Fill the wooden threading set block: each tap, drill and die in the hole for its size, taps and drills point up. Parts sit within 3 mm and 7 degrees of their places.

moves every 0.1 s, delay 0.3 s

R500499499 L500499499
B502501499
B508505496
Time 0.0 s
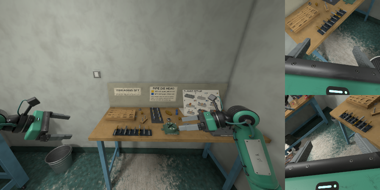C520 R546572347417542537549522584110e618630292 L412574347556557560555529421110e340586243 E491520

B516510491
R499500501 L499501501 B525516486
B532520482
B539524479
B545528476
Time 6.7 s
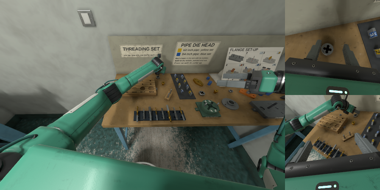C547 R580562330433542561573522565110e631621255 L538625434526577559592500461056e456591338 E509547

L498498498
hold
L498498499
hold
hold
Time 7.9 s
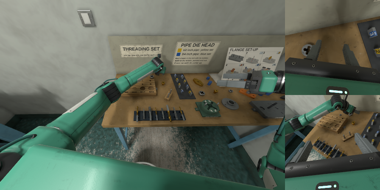C547 R580562330433542561573522565110e631621255 L538625434525577559592500461056e455590339 E509547

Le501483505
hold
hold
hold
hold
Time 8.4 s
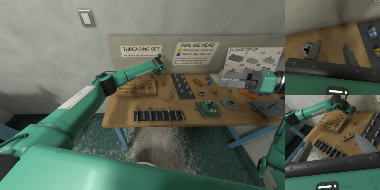C547 R580562330433542561573522565110e631621255 L538625434525576559592500461056e451579342 E509547

L499497498
L497486496500501500500
L492475496500503500500
L479473500500511500500
L465481505500518500500
L462499509500521500500
L468518509500521500500
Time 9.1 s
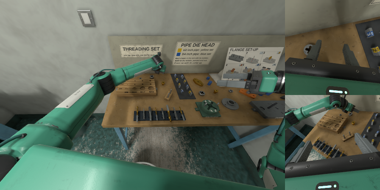C547 R580562330433542561573522565110e631621255 L537620433526576559591500459056e448577343 E509547

L482525506500514500500
L492521502500507500500
L498510499
L498503498
hold
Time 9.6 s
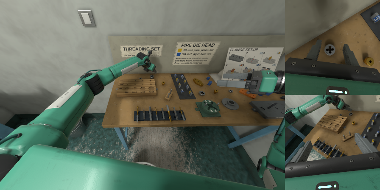C547 R580562330433542561573522565110e632621255 L522622437543577547573500432056e434580343 E509547

hold
L499504499
L499510499
L499514498
L499514498
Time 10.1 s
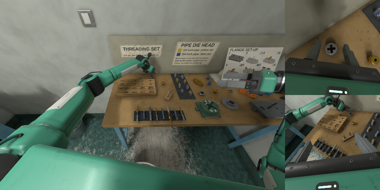C547 R580562330433542561573522565110e631621255 L522625437544577546572500430056e434582343 E509547

L499513498
L499511499
L500506499
hold
hold
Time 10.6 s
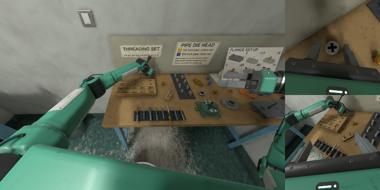C547 R580562330433542561573522565110e631621255 L522632437544577546572500430056e435585342 E509547

hold
L498499498501500500460
L499499499501500500460
L499499499500500500460
L499498499500500500490
L499498499500500500490
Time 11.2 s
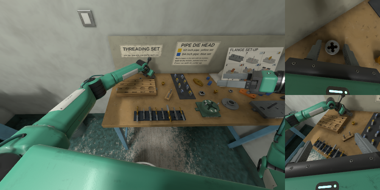C547 R580562330433542561573522565110e631621255 L522634437544577546572500430046e435586342 E509547

L499498499500500500490
L499490498
L498475496
L494459489
L489448477
